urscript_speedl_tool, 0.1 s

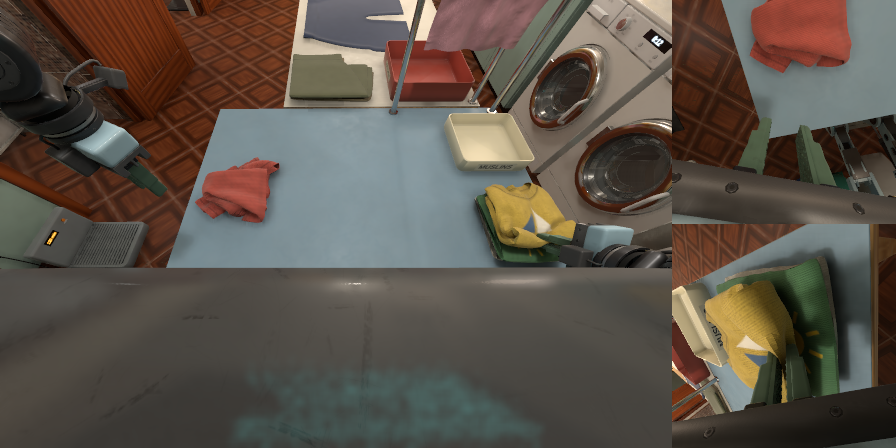R 452 449 187, -1 77 63, 0 63 -77, 7. L -325 316 238, 0 100 1, 90 0 -43, 28. Base. Head 0 63. Camera 1318, 0 89 45, 100 0 0

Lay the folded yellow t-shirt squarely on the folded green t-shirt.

speedl(in_tool([0.004, 0.020, 0.008, 0.00, 0.00, 0.00]), a=5) # right
rq_move(246) # right
speedl(in_tool([0.000, 0.000, 0.000, 0.00, 0.00, 0.00]), a=5) # left
rq_move(190) # left
set_base([0.000, 0.000, 0.00])
set_head([0.00, 0.00])
